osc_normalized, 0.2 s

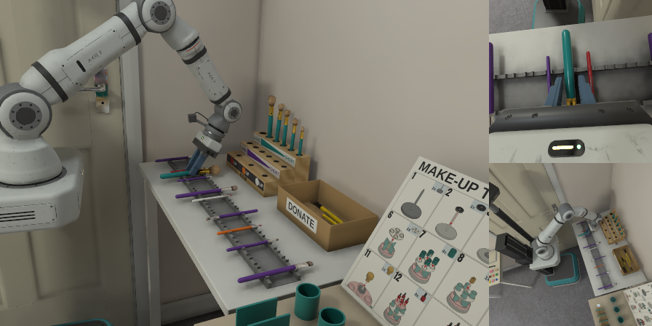R 488 168 32, -54 -8 -84, -12 99 -1, 26. Camera 259 -1057 522, 29 89 -35, 95 -30 4

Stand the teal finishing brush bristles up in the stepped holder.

[0.000, 0.000, -0.013, 0.000, 0.000, 0.000, 0.53]
